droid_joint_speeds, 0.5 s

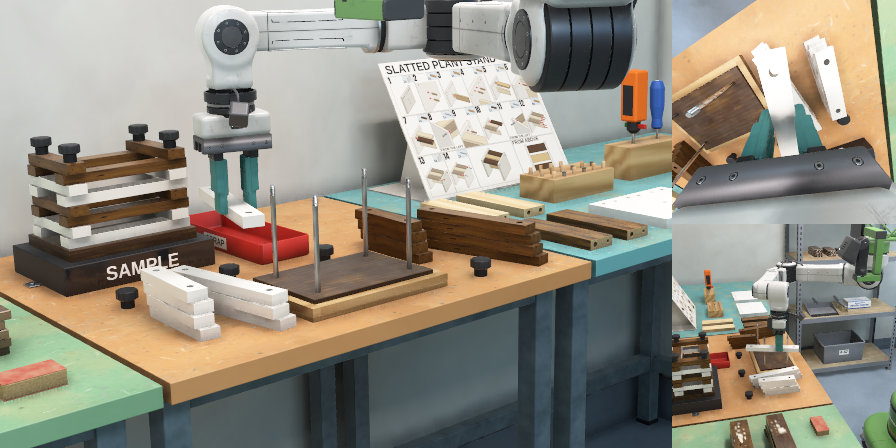R joints 24 89 -90 97 -91 90 -98, 755 206 959, 0 0 -100, 16 99 0, 29. Torso joints 386. Base. Camera -577 856 1280, 83 -50 -23, -52 -85 -3

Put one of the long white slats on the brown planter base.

[0.09, 0.16, 0.15, 0.06, 0.18, 0.12, 0.67, 1.00, 0.000, 0.000, 0.000, 0.000]
